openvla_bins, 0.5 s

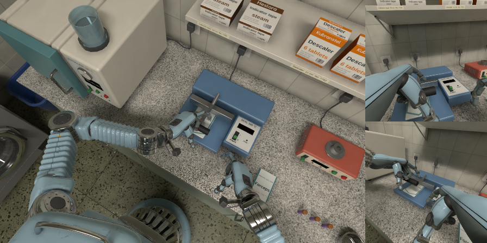R 139 187 850, -50 36 78, 25 -81 53, 73, tips 16 23 126, 17 156 127, 7 69 82, -10 63 72, -21 61 63. L 71 35 903, 49 54 68, -50 82 -29, 73, tips 16 -23 126, 16 -156 128, 7 -69 81, -10 -63 71, -21 -61 63. Camera 1015, 0 -37 -93

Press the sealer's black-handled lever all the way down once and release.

128 128 128 128 128 128 172 128 128 128 128 128 128 128 128 128 128 128 128 128 128 128 136 95 86 128 128 128 172 128 128 128 128 128 128 128 128 128 128 128 128 128 128 128
